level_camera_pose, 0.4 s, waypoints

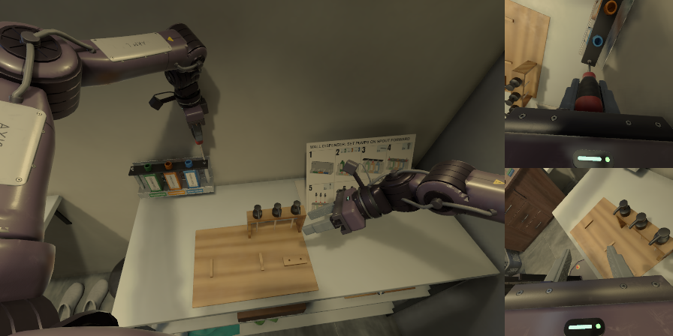R 143 502 284, -74 67 5, 40 38 83, 56. L -176 462 577, -1 100 8, -39 -8 92, 29. Base. Head 16 47. Camera 810, 0 73 68, 100 0 0
R536626321426567505540538583056 L456616394499600508461492592029 B500500500 E500500

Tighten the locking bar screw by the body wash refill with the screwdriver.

R536625321 L456616394499600508403497522000
